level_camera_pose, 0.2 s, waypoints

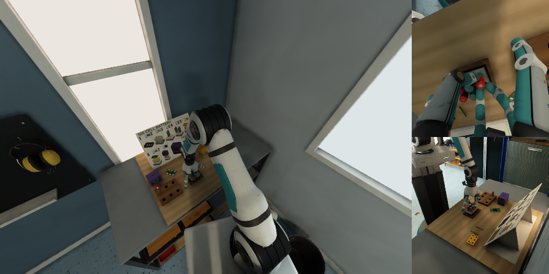R -95 855 499, 1 100 -1, -80 1 60, 19, tips 0 -17 147, 89 -29 145, 11 14 147, -10 14 146, -100 -32 140. Base. Camera 1739, 0 70 71, 100 0 0
R476714375501600499420501560019t500500500i500500500m500500500r500500500l500500500 B500500500

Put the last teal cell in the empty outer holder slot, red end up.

R476711375501600499420501560021t500499500i503499498r499500500l499500500
